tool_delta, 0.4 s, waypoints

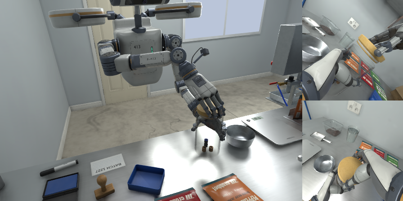R 203 325 609, 29 95 14, 42 1 -91, 94, tips 15 -9 124, 21 99 125, 4 101 125, -13 96 122, -28 95 106. L 190 423 602, -48 10 -87, -87 9 49, 93, tips 15 2 124, 21 -108 119, 4 -103 126, -12 -104 122, -28 -106 101. Camera 526, -3 42 91, 100 6 0

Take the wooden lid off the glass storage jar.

R494497494500500500485t501545502i499476502m501486500r500493501l500500500 L498500500500500499486t499470500i499507502m501522500r500505501l500502501
